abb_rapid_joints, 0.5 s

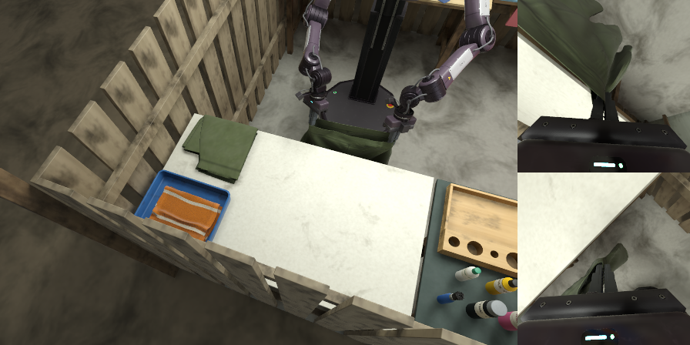R joints 28 13 -18 72 -44 -69 97, 625 -169 58, 36 0 -93, -58 -79 -22, 3. L joints 44 25 -46 68 -59 -50 -49, 627 169 60, 37 0 -93, -57 79 -22, 2. Torso joints 805. Base. Camera 1439 15 1211, -39 -24 -89, -36 93 -9
T_ROB_R: MoveAbsJ [27.9,12.9,-18.3,72.3,-43.5,-69.2,97.2], vmax, fine, tool0;
T_ROB_R: g_MoveTo 2.7;
T_ROB_L: MoveAbsJ [43.8,25.3,-46.0,68.3,-58.7,-50.5,-49.1], vmax, fine, tool0;
T_ROB_L: g_MoveTo 2.1;
Set_torso [804.6];
Set_base [0.0,0.0,0.0];

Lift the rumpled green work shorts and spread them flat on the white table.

T_ROB_R: MoveAbsJ [26.4,10.6,-15.8,72.6,-35.5,-70.3,104.4], vmax, fine, tool0;
T_ROB_R: g_MoveTo 0.0;
T_ROB_L: MoveAbsJ [40.9,22.9,-39.7,67.3,-56.3,-54.3,-39.6], vmax, fine, tool0;
T_ROB_L: g_MoveTo 0.0;
